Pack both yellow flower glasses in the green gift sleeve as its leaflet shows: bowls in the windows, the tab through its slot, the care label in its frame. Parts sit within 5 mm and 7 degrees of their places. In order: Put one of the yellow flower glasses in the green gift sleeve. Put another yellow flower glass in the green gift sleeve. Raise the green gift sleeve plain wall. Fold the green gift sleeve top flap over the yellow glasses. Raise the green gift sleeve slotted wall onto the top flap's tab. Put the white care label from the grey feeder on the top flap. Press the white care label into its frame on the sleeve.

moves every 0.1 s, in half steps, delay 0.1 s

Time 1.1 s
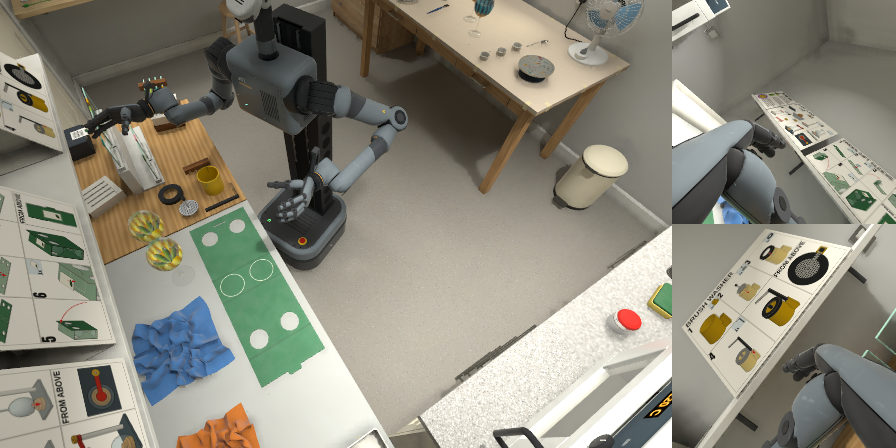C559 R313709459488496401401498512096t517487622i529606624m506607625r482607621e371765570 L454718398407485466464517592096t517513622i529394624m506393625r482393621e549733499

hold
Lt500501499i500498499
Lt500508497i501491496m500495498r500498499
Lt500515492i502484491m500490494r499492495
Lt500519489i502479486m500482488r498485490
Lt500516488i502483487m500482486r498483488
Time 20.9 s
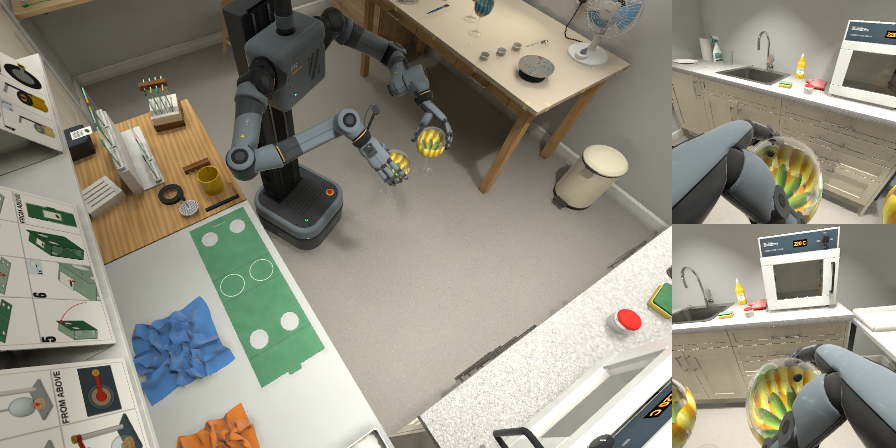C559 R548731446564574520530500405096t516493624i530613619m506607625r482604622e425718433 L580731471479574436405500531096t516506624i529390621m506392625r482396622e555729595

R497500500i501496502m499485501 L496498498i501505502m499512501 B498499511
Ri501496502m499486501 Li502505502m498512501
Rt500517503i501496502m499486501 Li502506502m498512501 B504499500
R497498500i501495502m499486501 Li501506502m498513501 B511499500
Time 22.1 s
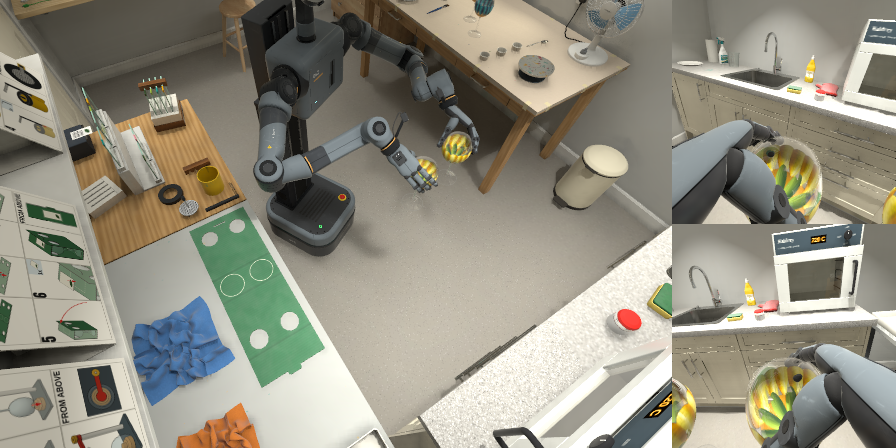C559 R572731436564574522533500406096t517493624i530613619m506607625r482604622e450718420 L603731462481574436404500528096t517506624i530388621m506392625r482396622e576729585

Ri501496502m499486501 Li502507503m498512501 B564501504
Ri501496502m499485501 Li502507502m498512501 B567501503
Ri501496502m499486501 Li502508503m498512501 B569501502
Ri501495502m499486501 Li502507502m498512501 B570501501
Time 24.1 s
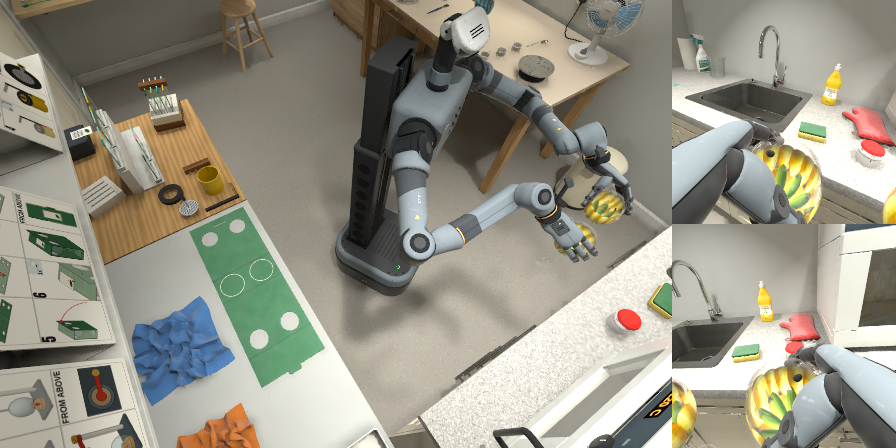C559 R675732376563574523534500406096t517493624i530612619m506607625r482604622e552718359 L706731402482574436404500528096t517506624i530389621m506392625r482396622e677729525

Ri501496502m499486501 Li502506502m498513501 B500500493
R498496501500502500500i501495502m499486501 Li502505502m498513501 B500500487
Ri501495502m499486501 Li502505502m498513501 B500500480
R500500497i501495502m499486501 L500500497i502505502m498513501 B500500473
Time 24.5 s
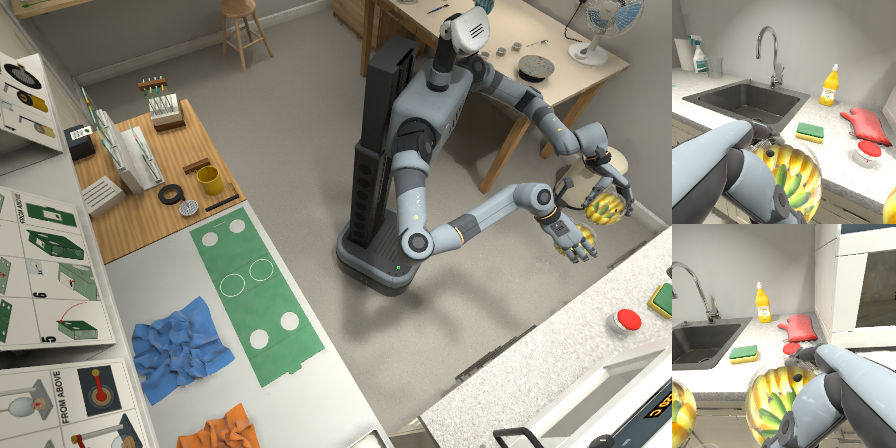C559 R673731375564574521532500405096t517493624i530613619m506607625r482604622e551718359 L704731400481574436404500529096t517505624i529390621m506392625r482396622e678730523

R496500498i501496502m499486501 Li502506502m498513501 B500500467
Ri501496502m499486501 Li502506503m498513502 B500500462
Ri501496502m499486501 Li502506503m498513502 B499500458
Ri501495502m499486501 L497498500i502506502m498513501 B499500453
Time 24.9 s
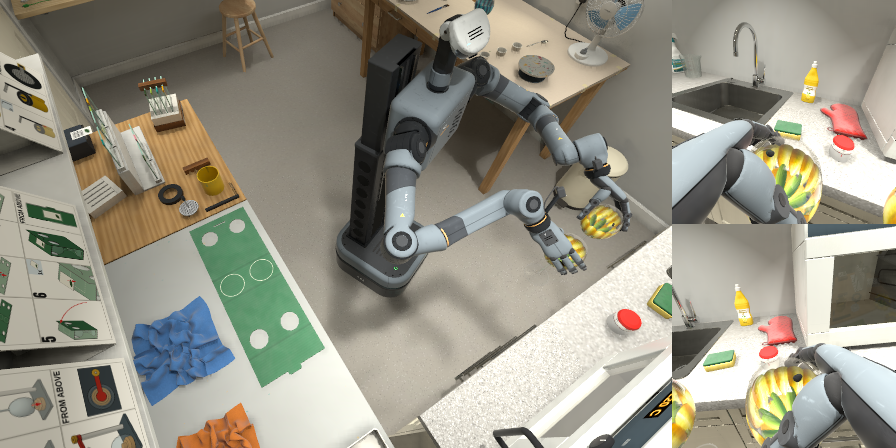C559 R662731365565574515522500403096t517493624i530613619m506607625r482604622e539718361 L696731387475574438407500538096t517505624i530390621m506392625r482396622e681730512

R497498500t500516503i501495502m499486501 Li502508502m498512501 B500500448
Ri501495502m499486501 Li502507502m498513501 B500500442
R497498500i501496502m499486501 Li502506502m498513501 B500500438
Rt501517503i501496502m499486501 Li502505502m498513501 B500500433
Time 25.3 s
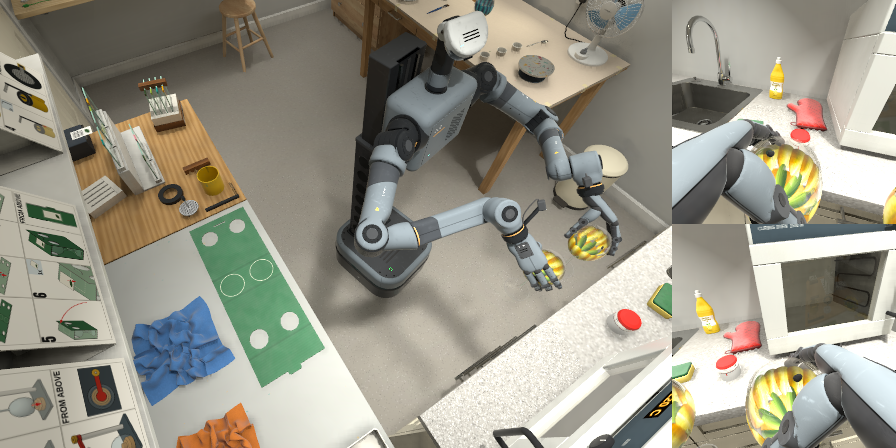C559 R642731351567574505507500400096t517492623i530612619m506607625r482604622e519718367 L679731369466574443414500552096t517505624i529391621m506392625r482396622e683730494

Ri501496502m499486501 Li502505502m498513501 B500500430
Ri501495502m499486501 L498498501i502505502m498513501r500501500 B500500426
R498498501t501516503i501495502m499486501 Li502506502m498513501 B500500423
Ri501495502m499486501 Li502506503m498513502 B500500420
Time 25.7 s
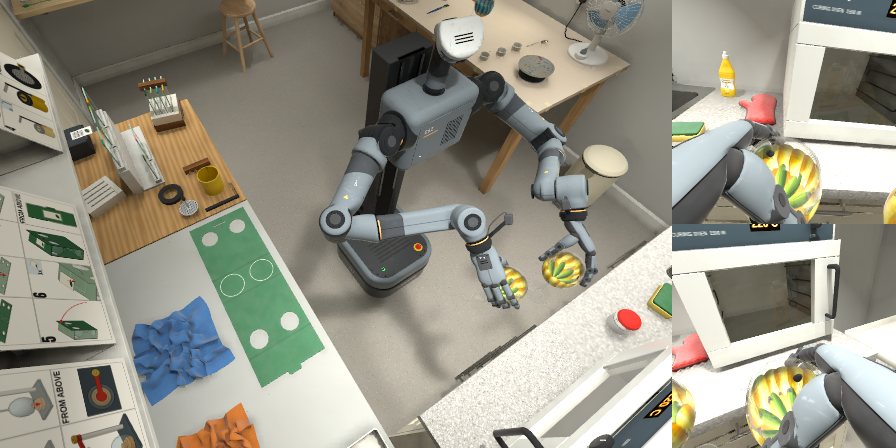C559 R607731337566574489483500401096t517493624i530613619m506607625r482604622e489718383 L647731345453574452429500570096t517505624i530390621m506392624r482396622e680730462

Ri501496502m499486501 Li502506503m498513502 B500500417
Ri501496502m499486501 Li502506502m498513501 B500500416
Ri501496502m499486501 Li502508502m498513501 B500500415
Ri501495502m499486501 Li502507502m498513501 B500500414
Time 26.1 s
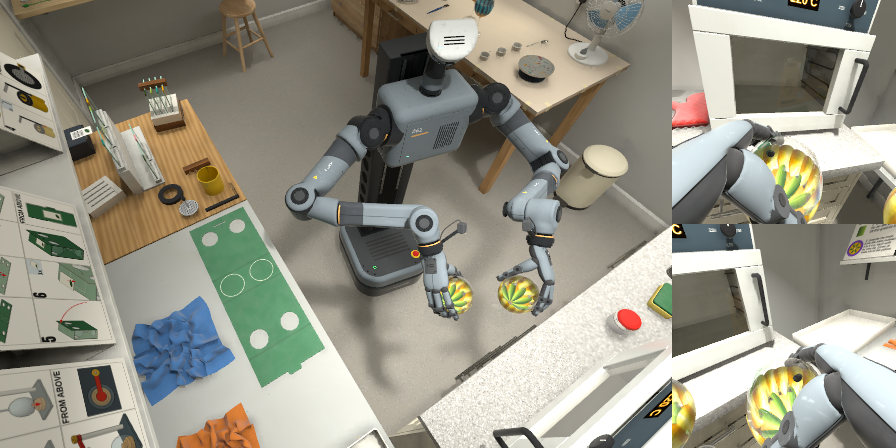C559 R574731331562574475463500407096t516493623i530613619m506607625r482604622e471718399 L615731330444574464446500584096t517505624i530389621m506392625r482396622e674730441

Ri501495502m499486501 Li502505502m498513501r500501500 B500500412
Ri501495502m499486501 Li502505502m498513501 B500500412
Ri501496502m499486501 Li502505502m498513501 B500500413
Ri501496502m499486501 Li502506502m498513501r500502500 B500500414
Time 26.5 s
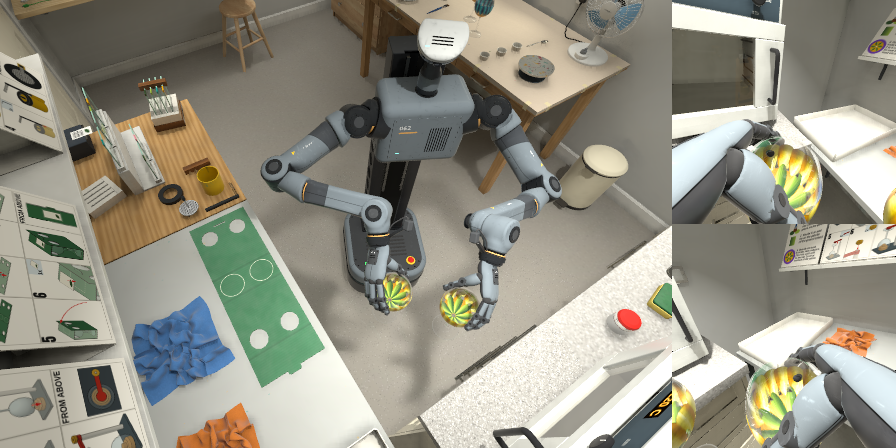C559 R534731334554574460440500420096t516493623i530612619m506607625r482604622e451718426 L573731323437574479469500595096t517505624i530390621m506392625r482396622e658730415

Ri501496502m499486501 Li502506502m498513501 B500500416
Ri501495502m499486501 Li502506502m498513501 B499500418
Rt502516503i501495502m499486501 Li502505502m498513501r500502501 B499500420
Ri501495502m499486501 Li502505502m498513501 B500500423
